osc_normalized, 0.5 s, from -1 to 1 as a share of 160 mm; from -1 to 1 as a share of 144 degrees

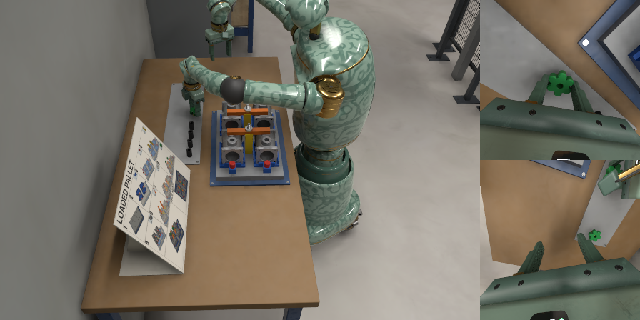R 467 -176 186, 0 0 -100, 89 46 0, 66. L 579 -12 25, 0 -1 -100, -47 88 -1, 43. Base. Camera 439 1333 1104, -3 -70 -72, -100 3 0

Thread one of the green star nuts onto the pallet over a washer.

[0.003, -0.001, -0.003, 0.000, 0.000, 0.000, -0.19, -0.073, 0.084, 0.359, 0.000, 0.001, 0.002, 0.39, 0.000, 0.000, 0.000]
